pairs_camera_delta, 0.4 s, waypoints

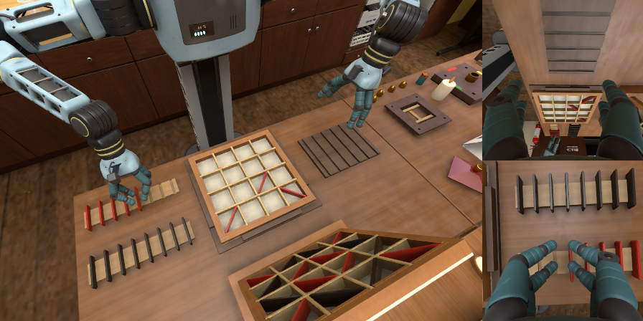R -278 91 612, 17 81 56, -93 33 -19, 15, tips 19 -16 131, 19 16 131, -19 16 131, -19 -15 131. L 276 -148 636, -26 64 73, 42 75 -51, 112, tips 19 66 131, 19 -66 131, -19 -66 131, -19 66 131. Base. Camera 622, -1 -56 -83

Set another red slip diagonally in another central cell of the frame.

R: position x=-18 y=+10 z=+11 rotation rx=+0.1 ry=-1.7 rz=-1.6 grip=-1 thumb thumb_x=+0 thumb_y=+0 thumb_z=+0 index index_x=+0 index_y=+0 index_z=+0 middle middle_x=+0 middle_y=+0 middle_z=+0 ring ring_x=+0 ring_y=+0 ring_z=+0 | L: position x=+0 y=+1 z=+0 rotation rx=+0.0 ry=+0.0 rz=+0.0 thumb thumb_x=+0 thumb_y=+0 thumb_z=+0 index index_x=+0 index_y=+0 index_z=+0 middle middle_x=+0 middle_y=+0 middle_z=+0 ring ring_x=+0 ring_y=+0 ring_z=+0 | base forward=+0 left=+0 turn_left=+0.0
